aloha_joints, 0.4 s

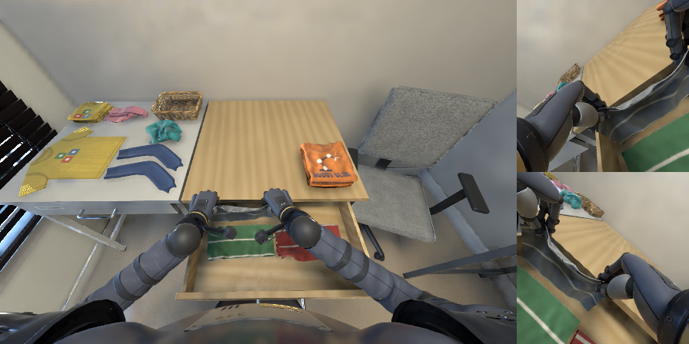R joints 7 28 -50 127 -10 -62 45, 419 -29 836, 28 19 -94, 90 30 33, 0, tips 17 40 126, 23 53 126, 4 50 126, -12 47 122, -27 49 109. L joints -5 35 -38 133 -19 -68 53, 417 149 835, 32 -1 -95, -95 4 -32, 0, tips 15 -41 126, 20 -54 126, 4 -52 127, -12 -47 122, -28 -49 109. Torso joints 703. Base. Head 0 52. Camera 125 0 1407, 61 0 -79, 0 -100 0
[-0.089, 0.613, -0.662, 2.325, -0.327, -1.182, 0.920, 0.00, 0.015, -0.041, 0.126, 0.020, -0.054, 0.126, 0.004, -0.052, 0.127, -0.012, -0.047, 0.122, -0.028, -0.049, 0.109, 0.116, 0.490, -0.874, 2.217, -0.171, -1.077, 0.793, 0.00, 0.017, 0.040, 0.126, 0.023, 0.053, 0.126, 0.004, 0.050, 0.126, -0.012, 0.047, 0.122, -0.027, 0.049, 0.109, 0.703, 0.000, 0.000, 0.000, 0.001, 0.909]

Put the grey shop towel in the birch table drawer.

[-0.073, 0.599, -0.668, 2.262, -0.296, -1.170, 0.921, 0.00, 0.017, -0.065, 0.115, 0.020, -0.040, 0.120, 0.005, -0.042, 0.122, -0.012, -0.048, 0.122, -0.027, -0.050, 0.109, 0.127, 0.480, -0.878, 2.152, -0.140, -1.060, 0.788, 0.00, 0.018, 0.065, 0.115, 0.020, 0.038, 0.120, 0.005, 0.041, 0.122, -0.012, 0.047, 0.122, -0.028, 0.049, 0.109, 0.703, 0.000, 0.000, 0.000, -0.001, 0.908]
